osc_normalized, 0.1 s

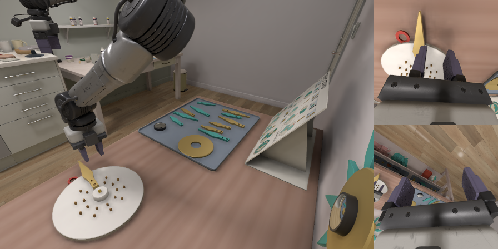R 553 -80 319, 0 0 -100, 0 -100 0, 94. L 368 356 69, 0 0 -100, -86 -51 0, 34. Base. Camera 188 863 451, -21 -83 -52, -97 23 2

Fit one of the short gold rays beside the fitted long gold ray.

[0.000, 0.000, 0.000, 0.000, 0.000, 0.000, -1.00, -0.066, -0.199, -0.003, 0.002, -0.001, -0.010, 0.27, 0.000, 0.000, 0.000]
